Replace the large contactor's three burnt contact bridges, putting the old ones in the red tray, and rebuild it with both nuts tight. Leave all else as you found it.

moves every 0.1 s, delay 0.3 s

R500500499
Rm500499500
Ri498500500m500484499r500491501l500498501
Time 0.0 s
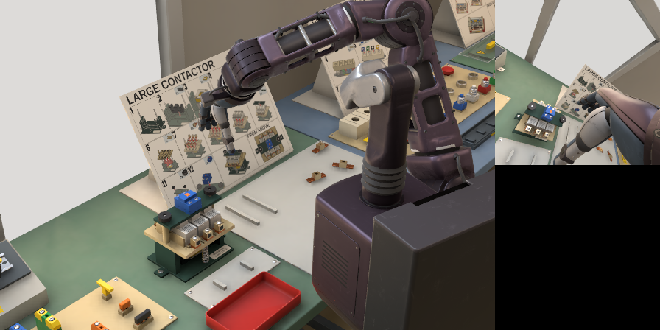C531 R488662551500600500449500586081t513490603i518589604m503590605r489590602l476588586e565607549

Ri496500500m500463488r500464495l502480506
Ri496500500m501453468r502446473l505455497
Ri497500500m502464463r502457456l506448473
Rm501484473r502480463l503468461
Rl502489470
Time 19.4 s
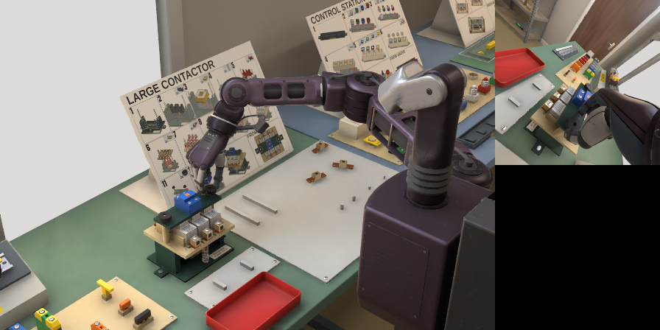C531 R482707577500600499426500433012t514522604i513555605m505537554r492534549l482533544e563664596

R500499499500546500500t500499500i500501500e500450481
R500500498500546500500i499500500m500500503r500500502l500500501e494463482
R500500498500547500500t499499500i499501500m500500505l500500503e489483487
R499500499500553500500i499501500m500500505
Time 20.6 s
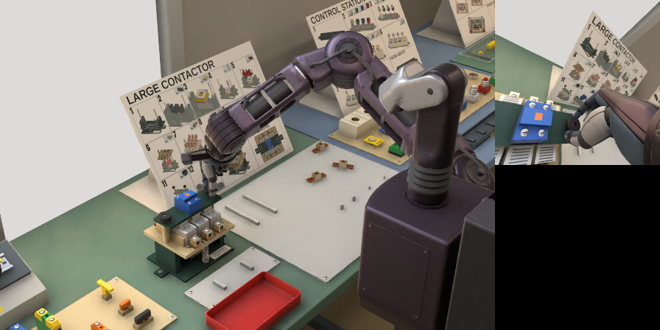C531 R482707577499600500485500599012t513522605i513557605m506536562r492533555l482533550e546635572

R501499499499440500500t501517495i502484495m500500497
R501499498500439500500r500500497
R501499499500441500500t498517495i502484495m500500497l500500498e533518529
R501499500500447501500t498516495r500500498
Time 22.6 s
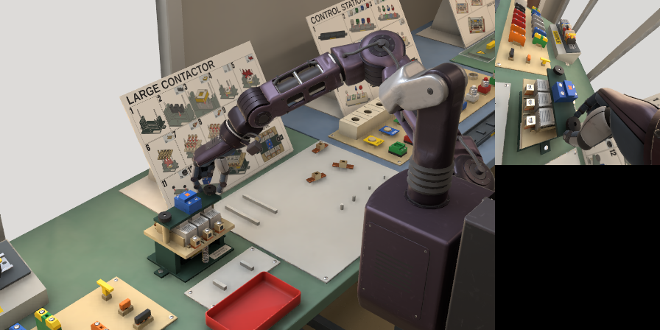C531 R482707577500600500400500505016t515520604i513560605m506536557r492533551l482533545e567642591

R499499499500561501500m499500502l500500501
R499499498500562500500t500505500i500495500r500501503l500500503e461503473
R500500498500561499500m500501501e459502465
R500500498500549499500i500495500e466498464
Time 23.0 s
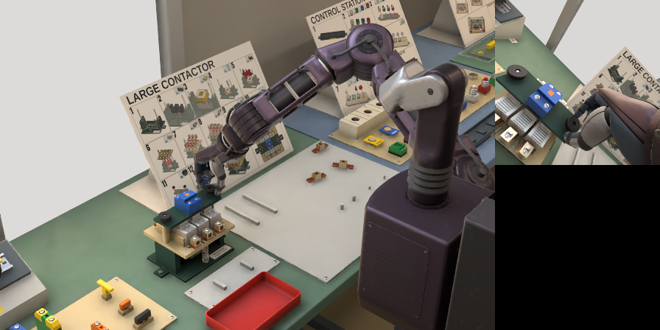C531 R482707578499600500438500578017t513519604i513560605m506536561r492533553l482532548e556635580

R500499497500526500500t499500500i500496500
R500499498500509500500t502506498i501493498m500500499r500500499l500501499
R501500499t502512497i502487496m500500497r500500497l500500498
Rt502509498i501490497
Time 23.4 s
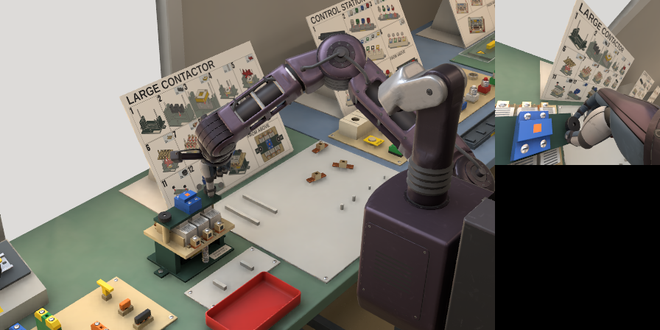C531 R482707577500600500495500600013t512521605i513557606m505537562r492534556l482532550e545635571

Rt501508498i500494498m500500497l501500498
Rm500500497r500500498l501500498
R500499498500488500500i501493498r499500498
R500499499500465500500t501506499m500500497r499500498l500500498
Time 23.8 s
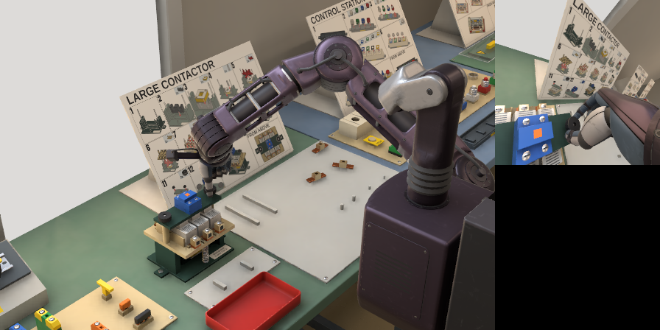C531 R482707577500600500498500600012t512522604i513556605m506537559r492534553l482532548e543635569

R501499499500448500500e535501536
R501499499500441500500m500500498r500500498l500501498
R500499499500440501500t499507498i501492498m500501498r500501498
R500499499500439501500t499508498i502490498e538515533
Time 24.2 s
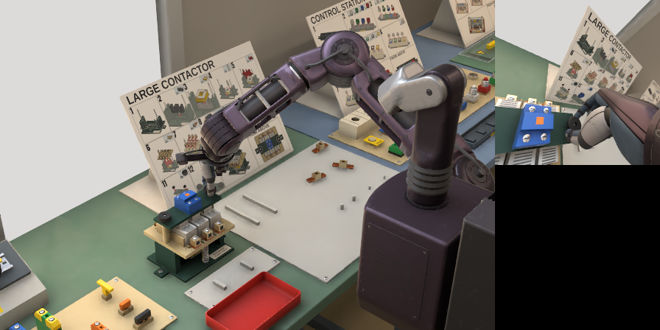C531 R482707577500600500459500591011t514523604i512556605m506537556r491534551l482533546e550635576

R500499499500443500500t499510497i502489497r500501498l500501499
R500499499500449500500t499512497i502487496m500500499l500501499
R499499499499455501500t499514496i502485495e514525518
R499499499499456501500r500501499l500501499
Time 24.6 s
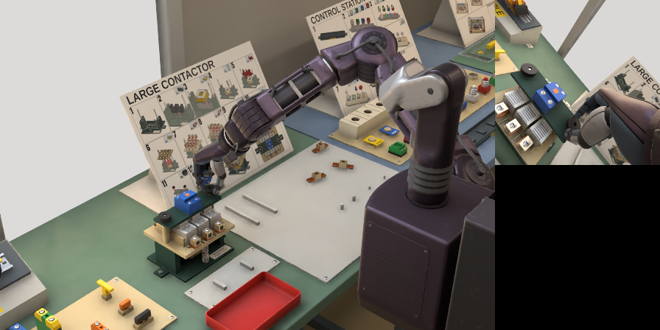C531 R482707577500600500405500532011t514523604i513556605m506538554r492535549l482534544e565640589

R499499499500454501500t499511497i502489497m500500499
R499499499500452500500t499513496i502488496
R499499499501447500500t499515496i502486496e478536500
R500499498500452500500t499511497i502490497
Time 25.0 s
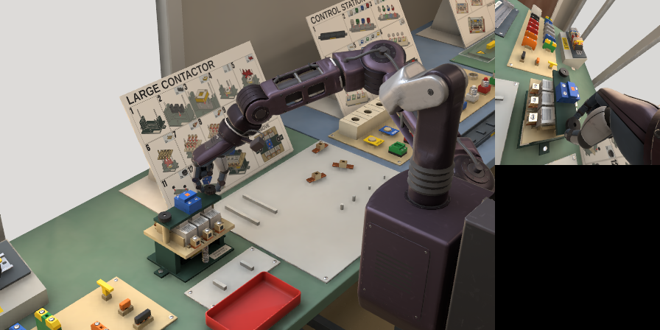C531 R482707577500600500404500470011t514523604i513554605m506538553r492536547l482535543e568653596

R500499498500491500500t499503499i500497499
R500500498500531500500t499499500i500502500e517481504
R500499498500549500500t500497500i500504500e523462501
R500499498500549500500t500496500i500505500
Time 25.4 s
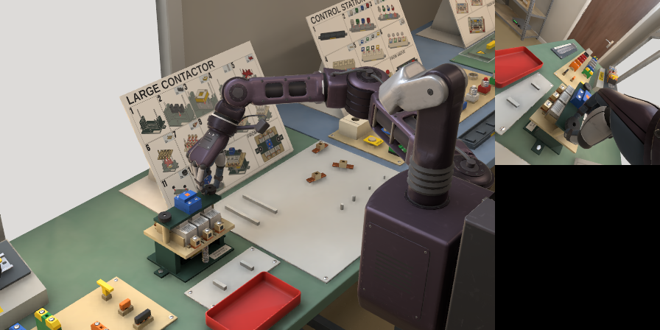C531 R482707577500600500431500428012t515522604i513554605m506538552r492536547l482535543e562663596

R500500498500547500500t501499500i500501500e503448481
R500500498500545500500m500500502r500499501l500499501
R501499499499544500500t499500500i500500501m500499505r500499504l500500502e491468479
R500499499499548500500t499500500i500501500r500499503l500499503e486486485
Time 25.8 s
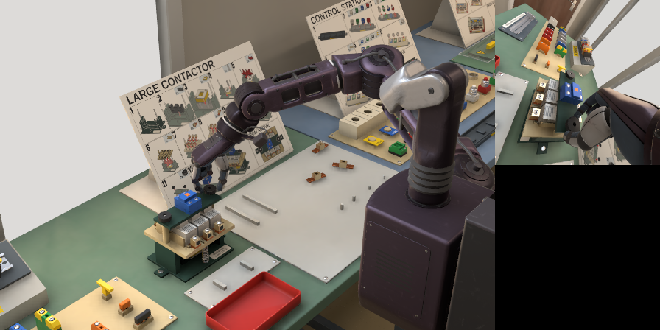C531 R482707577500600500402500478017t514519604i513559605m506538552r492536547l482535543e568651595

R500500499500555500500i500501500m500500505r500499506
R499499499500559501500m500500505l501498504
R498499498501562501500t499502500i500498500m499500505r500499504l501499504e463498474
R499499498501562500500t499505500i500496500r500500502
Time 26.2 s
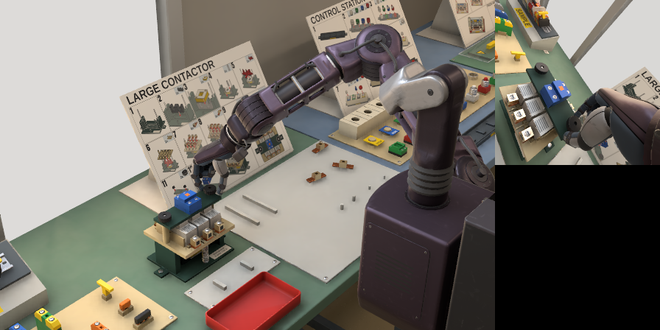C531 R482707577501600499413501549017t513519604i513559605m506537558r492534551l481534546e562637585

R500501498500560499500i500495500l500500502e459500463
R500500498500528500500t500504500i500495500e480491473
R500499498500483500500t501504499i500496499
R502499499500451500500t501509498i501490497m500500498r500500498l500500498e533502533
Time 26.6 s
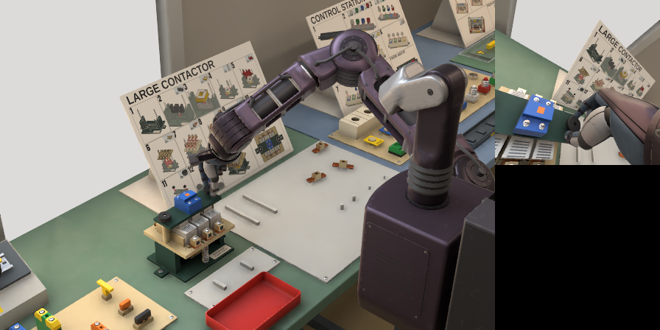C531 R482707577500600500479500598013t512521605i513557605m505537562r492534555l482533550e547636574

R502499499500441500500t501513496i502485495m500500497
R500499499500439500500t500513496r500500497l501500498
R500499498500439500500t500514495i503485495m500500497l501500498e537517532
R500499499500443500500r500500498
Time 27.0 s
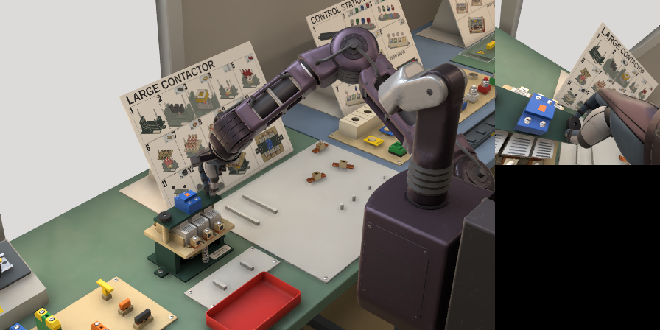C531 R482707577500600500438500579011t514523604i512556605m505537561r492534554l482533549e555636581

R500499499500450501500t499513496m500500497r500500498l500500498
R500498499499455501500r500500498l500500498e513525518
R500498498499455500500
R499498498500454500500m500500498r500500498l500500498
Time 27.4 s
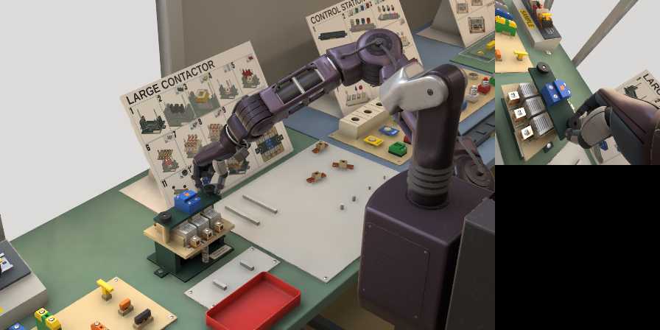C531 R482707577500600500401500513010t513524604i513556605m505537557r492534552l483533547e567643591

R500499499500451501500t501512496i501488496m500500498r500500498
R500499499501446501500t501510497i501490497m500500498l500501498
R500499498500458501500t500506499i500494499l500500499e478523495
R499499498500499500500t499501500i501498500m500500501r500500501l500500501
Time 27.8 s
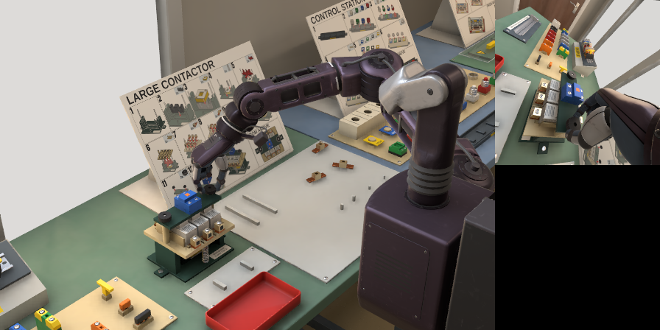C531 R482707577500600500412500452010t513523604i514555605m505537555r492534549l482533544e567658597

R500498499501536500500t499499500i501502500e519474503
R501498498501551500500t499497500i501504500
R501499498500549500500t500501500i500500499e512451489
R499500498499546500500t500499500i500501500
